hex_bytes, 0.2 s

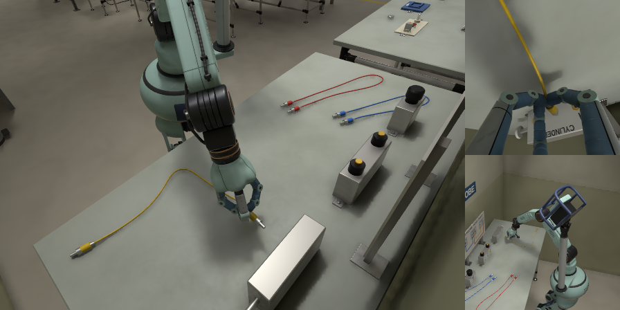R -6 523 336, 20 93 -29, 94 -27 -22, 0, tips 0 3 130, 8 9 130, -9 -1 131. Camera 1430, -5 71 71, 100 6 0

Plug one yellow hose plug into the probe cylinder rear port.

87094E8D97CE81C78AD9780080C7E77E67F37DA8157F07DA
